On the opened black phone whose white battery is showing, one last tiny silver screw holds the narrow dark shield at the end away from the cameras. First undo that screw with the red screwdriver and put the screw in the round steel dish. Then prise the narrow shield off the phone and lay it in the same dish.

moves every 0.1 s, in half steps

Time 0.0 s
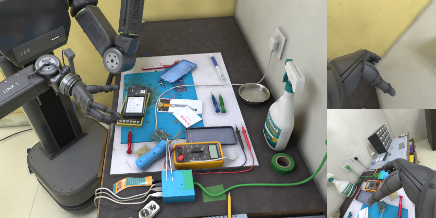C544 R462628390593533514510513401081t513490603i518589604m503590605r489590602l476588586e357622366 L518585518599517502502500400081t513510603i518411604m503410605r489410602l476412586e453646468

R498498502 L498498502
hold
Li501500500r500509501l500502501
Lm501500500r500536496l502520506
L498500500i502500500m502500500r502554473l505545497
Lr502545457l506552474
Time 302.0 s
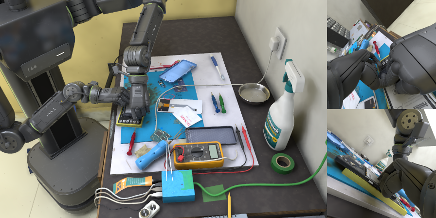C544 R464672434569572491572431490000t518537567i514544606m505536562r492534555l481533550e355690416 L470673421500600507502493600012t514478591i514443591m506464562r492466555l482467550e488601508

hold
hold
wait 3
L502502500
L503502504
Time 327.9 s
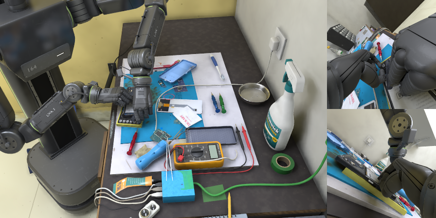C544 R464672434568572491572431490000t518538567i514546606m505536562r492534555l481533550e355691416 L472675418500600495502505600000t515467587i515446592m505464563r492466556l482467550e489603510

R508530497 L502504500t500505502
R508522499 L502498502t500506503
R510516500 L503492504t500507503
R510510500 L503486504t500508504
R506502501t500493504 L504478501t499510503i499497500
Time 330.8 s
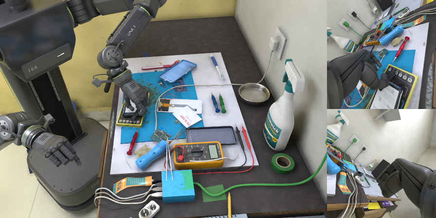C544 R437649356560572464562430463000t517537568i515538604m505536562r492534555l481533550e331670384 L470667418501600498419502559012t514478591i514443592m505464563r492466556l482467550e485597495

L492500499502450500500e453440431
Ri500501500 L492500501502450502500e447438434
Ri499503501 L492498501502448502500e443442435
L492498501502448502500e440444438
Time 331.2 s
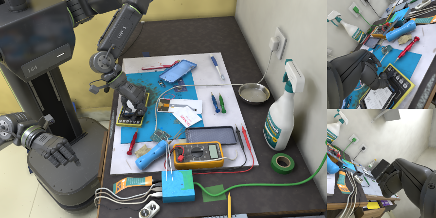C544 R437649355560571464561430463000t517537568i515538604m505536562r492534555l481533550e331671384 L468668418500600499406501535012t514478591i514443592m505464563r492466556l482467550e477587485

Ri500501501 L494498501502448500500e438450438
Ri500501500 L494498501502454500500e448464451
Ri500501500 L494498501502464500500
L496498501500474500500
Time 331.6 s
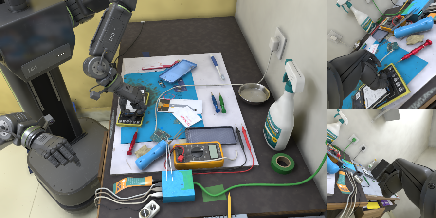C544 R437649355560571464561430463000t518537568i515539604m505536562r492534555l481533550e331671384 L467667418500600500400500509012t514478591i514443592m505464563r492466556l482467550e469580477

L498498502500482500500
L498500502
hold
L498500502500498500500
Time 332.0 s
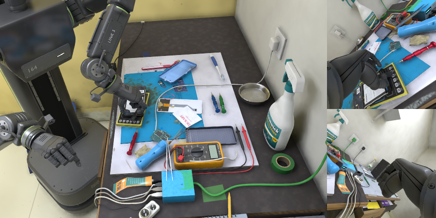C544 R437649355560571464561430463000t518537568i515540604m505536562r492534555l481533550e331671384 L467667418500600500400500501012t514478591i514443592m505464563r492466556l482467550e468580476

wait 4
R501498504
R503498506 L499496504
hold
hold
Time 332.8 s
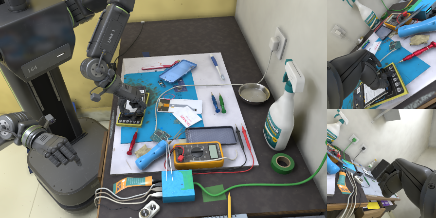C544 R437649356560571464561430463000t518537568i515540604m505536562r492534555l481533550e331671384 L467667418500600500400500501012t514478591i514443592m505464563r492466556l482467550e468580476

L499498504
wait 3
L498502500500508500500
L498506498500516500500
L496514499500528500500
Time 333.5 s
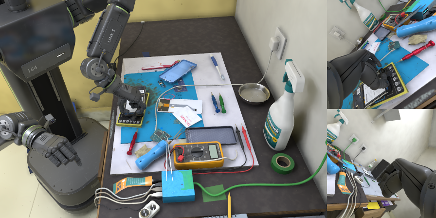C544 R438649356560571464561430463000t518537568i515540604m505536562r492534555l481533550e331671384 L467668418500600500400500506012t514478591i514443592m505464563r492466556l482467550e468580476

L495520497500536500500
L493526497500542500500e509508506
L493532497500540500500
L496530499500530500500
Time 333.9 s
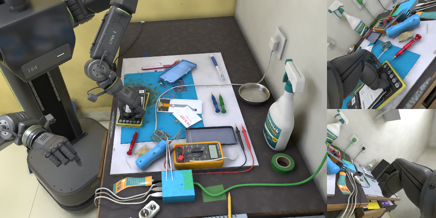C544 R438649356560571464561430463000t518537568i515540604m505536562r492534555l481533550e331671384 L466672417500600500404500527012t514478591i514443592m505464563r492466556l482467550e469582477

L498524500e517524503
L500516500e519528505
L500512502e519528505
Le513520502
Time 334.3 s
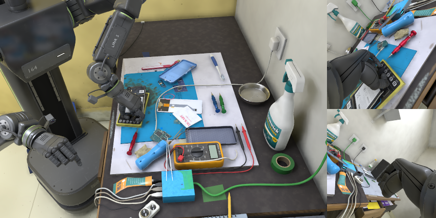C544 R438649356560571464561430463000t518537568i515540604m505536562r492534555l481533550e331671384 L466675417500600500405500531012t514478591i514443592m505464563r492466556l482467550e472585478

hold
L498500502
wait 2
Lt500495500i500505500
L501500504
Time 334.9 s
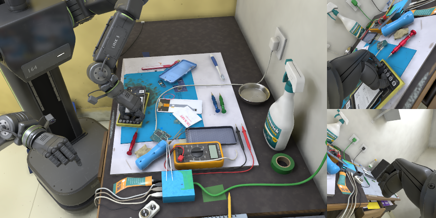C544 R438649356560571464561430463000t518537568i515540604m505536562r492534555l481533550e331671384 L466675417500600500405500531011t515477590i514444592m505464563r492466556l482467550e473586478

Li501505500
Li501505500
Li501505500
Lt500502499i500501499
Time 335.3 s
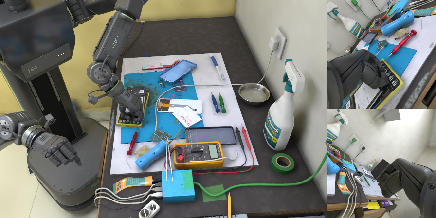C544 R438649356560571464561430463000t518537568i515540604m505536562r492534555l481533550e331671384 L466675417500600500405500531004t515473591i515450592m505464563r492466556l482467550e473586478

L500496502t500498498i500503498m500500499r500500499l500500499
L500492502t500495498i500505497m500500497r500500497l501500498
L498488502t500494498i501506498
L498484502t500497499i500503499m500500497l501500498
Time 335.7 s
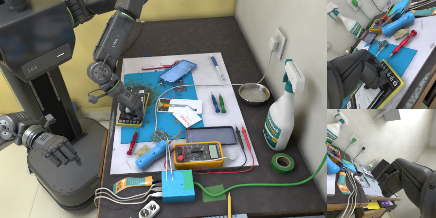C544 R438649356560571464561430463000t518537568i515540604m505536562r492534555l481533550e331671384 L466675417500600500405500531000t515470589i516455590m505464560r492466554l482467549e473586478

L498482502t500499500i500502500m500500497r500500498l500500498
L500478502t500499502i500501502m500500503r500500502l500500502
L500474502t500498502i500502502
L500472502t500497501
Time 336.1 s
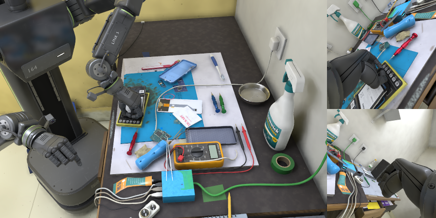C544 R438649356560571464561430463000t518537568i515540604m505536562r492534555l481533550e331671384 L466671417500600500405500531000t515468590i516456591m505464561r492467554l482467549e473584480

L498474502t500496500
L498480502t500499499i500502499
L498486502t500497498i501504497m500499498r500500499l500500498
Lt501495496i502507495m500500497r500500497
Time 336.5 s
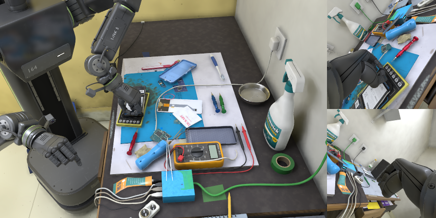C544 R438649356560571464561430463000t518537568i515540604m505536562r492534555l481533550e331671384 L466668417500600500405500531000t515467590i516457592m505464562r492466555l482467550e473582481

L500496502i501506496
Lt501494497m500500497l501500498
Lr500500498
Lm500500497r500500498l501500498
L505496503497502496500r500500498l500500498
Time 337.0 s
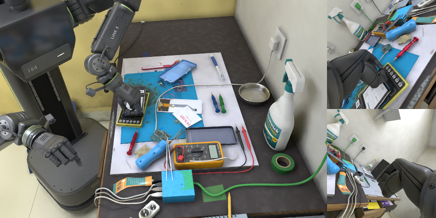C544 R438649356560571464561430463000t518537568i515540604m505536562r492534555l481533550e331671384 L466668417500600500405500531000t515467590i516457591m506463558r492467551l483467547e473582481

L516492507494506491500
L532484510490510481500m500500497r500500498l500500498
L550476515487514472500e503482528
L563472521484516466500e507480535
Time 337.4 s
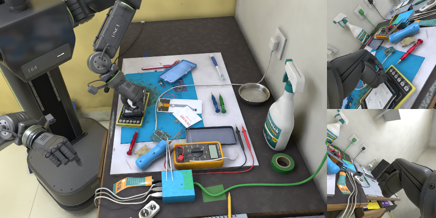C544 R438649356560571464561430463000t518537568i515540604m505536562r492534555l481533550e331671384 L470666418508600496407509535000t515467590i516457591m506464554r492467549l482467545e473581484

L569468524481518463500
L576468525479518461500m500499499r500499499l500499499
L582468526479520461500
L588468526479522461500e534516573
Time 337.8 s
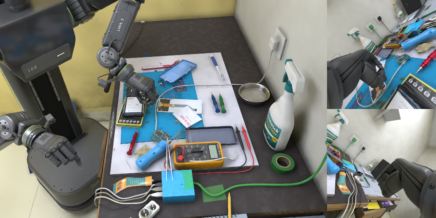C544 R438649356560571464561430463000t518537568i515540604m505536562r492534555l481533550e331671384 L483661421527595484415531542000t515467590i516457591m506463553r492466548l482466544e476579492

L597468529479524463500e551544600
L605468531479526465500r499499499l500499499e560572627
L616468534477528466500e560596648
L625470536478528467500
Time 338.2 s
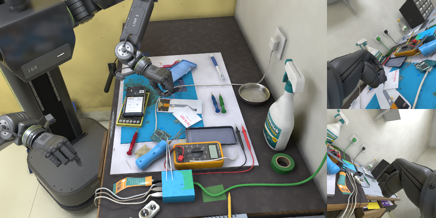C544 R438649356560571464561430463000t518537568i515540604m505536562r492534555l481533550e331671384 L497656424539587471427549548000t515467590i516457591m506463553r492465548l482465543e484587509

L631472539480530471500
L633478539486530478500r500499500e506550613
L635488538495532485500e499538586
L637498536504530491500
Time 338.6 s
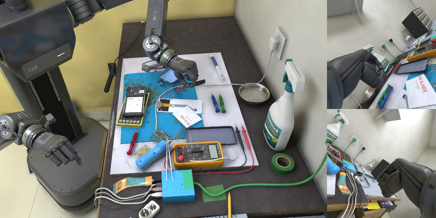C544 R438649356560571464561430463000t518537568i515540604m505536562r492534555l481533550e331671384 L520652430545577454445564554000t515467590i516457591m506463553r491465547l482465543e486597529

L637508536516530497500
L636516534523528502500
L632522533531526504500
L625530530536522506500
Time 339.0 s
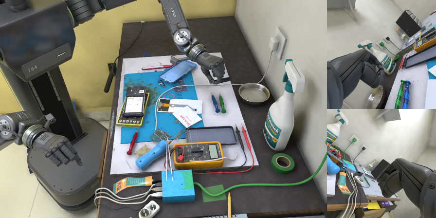C544 R438649356560571464561430463000t518537568i515540604m505536562r492534555l481533550e331671384 L542654435538581456455558568000t515467590i516457591m506463553r491464547l482465543e487601532

L617534525540520507500
L605536519542516509500
L594538515544514508500e514528398
L579536512542512509500e509540397
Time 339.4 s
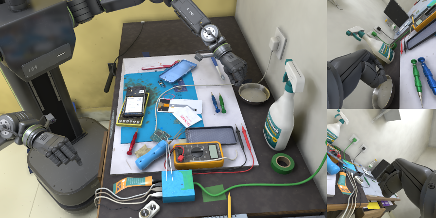C544 R438649356560571464561430463000t518537568i515540604m505536562r492534555l481533550e331671384 L559661439531591472461539583000t515467590i516457591m506463553r491464547l482465543e489603521

L565532508538508507500e507554403
L548524507529506505500
L531518504521504504500
L517510503513502502500
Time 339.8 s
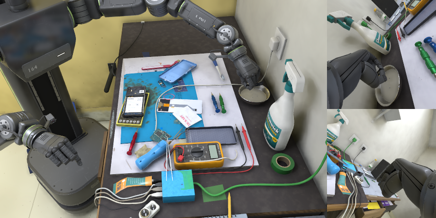C544 R438649356560572464561430463000t518537568i515540604m505536562r492534555l481533550e331671384 L569666441526596488464522591000t515467590i516457591m506463553r491464547l482465543e490611508

hold
hold
hold
L498498500
hold
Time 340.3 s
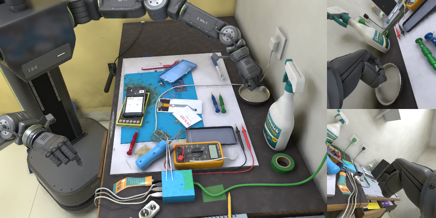C544 R438649356560571464561430463000t518537568i515540604m505536562r492534555l481533550e331671384 L570667441526596490464519591000t515467590i516457591m506463553r491464547l482465543e490613505

hold
L498506500500498500500
L498514500498494498500
L498524500498492498500e501518504
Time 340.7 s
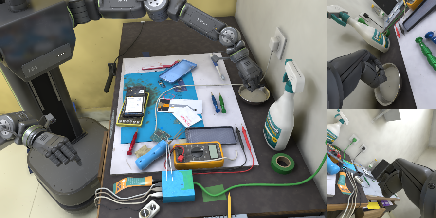C544 R438649356560571464561430463000t518537568i515540604m505536562r492534555l481533550e331671384 L570668441526596490463519591000t515467590i516457591m506463553r491464547l482465543e490613504

L498530498498490498500e501522504
L498534498498490498500
L498536498
L498530498
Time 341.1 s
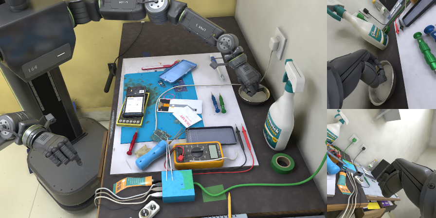C544 R438649356560571464561430463000t518537568i515540604m505536562r492534555l481533550e331671384 L570674441527596490459521589000t515467590i516457591m506463553r491464547l482465543e490616505

L498524500500498500500
L498514500
L496508501
hold
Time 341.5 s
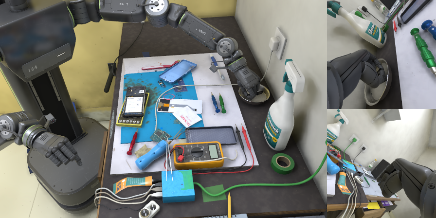C544 R438649356560571464561430463000t518537568i515540604m505536562r492534555l481533550e331671384 L570677441527596491458521588000t515467590i516457591m506463553r491464547l482465543e490619504

hold
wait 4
L494496501
hold
hold
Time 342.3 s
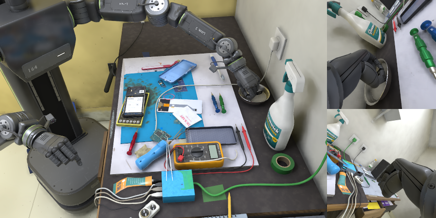C544 R438649356560571464561430463000t518537568i515540604m505536562r492534555l481533550e331671384 L570676441527596491458521589000t515467590i516457591m506463553r491464547l482465543e490618505

hold
hold
L498500500
L498504500
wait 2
